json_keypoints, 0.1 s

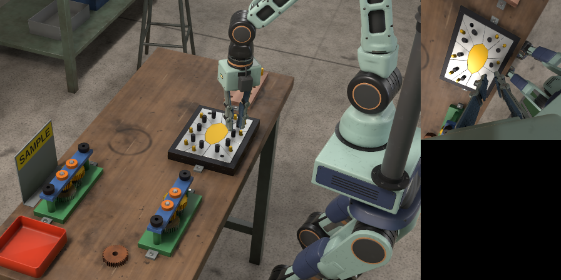R 346 108 99, 1 0 -100, -64 -77 0, 21. Base. Camera -248 1374 1126, 37 -70 -62, -87 -49 3
{"arm": {"points": [345.8, 108.3, 218.5, 359.6, 124.1, 98.6, 333.3, 92.7, 98.5]}, "base": [0.0, 0.0, 0.000]}

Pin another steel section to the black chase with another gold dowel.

{"arm": {"points": [359.0, 54.0, 217.5, 372.6, 70.0, 97.6, 346.8, 38.2, 97.5]}, "base": [-0.2, 0.2, 0.000]}
